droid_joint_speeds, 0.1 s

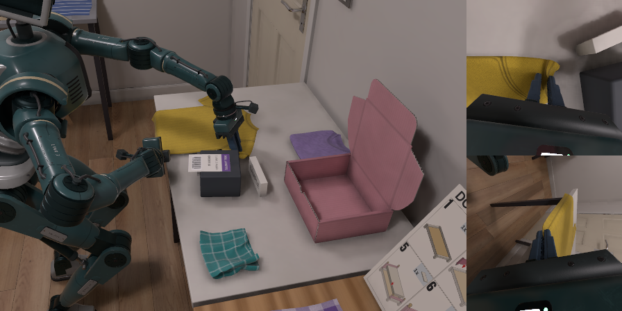R joints 78 76 -108 130 -56 19 -161, 342 -122 7, 20 84 -50, 1 51 86, 3. L joints 88 -21 -96 31 89 -69 18, 578 -167 16, 24 -19 -95, -59 -81 1, 14. Torso joints 253. Base. Camera 294 -1206 830, 20 76 -61, 97 -23 3

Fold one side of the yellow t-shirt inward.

[0.00, 0.00, 0.00, 0.00, 0.01, 0.00, -0.01, 0.98, -0.02, 0.00, 0.00, -0.03, -0.01, 0.01, -0.03, 0.91, 0.000, 0.000, 0.000, 0.00]
